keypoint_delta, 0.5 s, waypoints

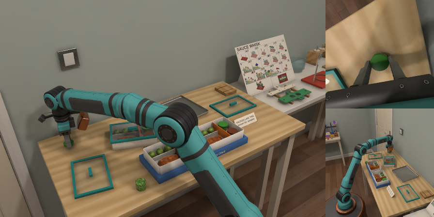R -456 787 1068, 0 100 0, -32 0 95, 44. Base. Camera 812, -2 51 86, 100 4 0

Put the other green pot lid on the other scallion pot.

R600447422496499509503499490 B500500500
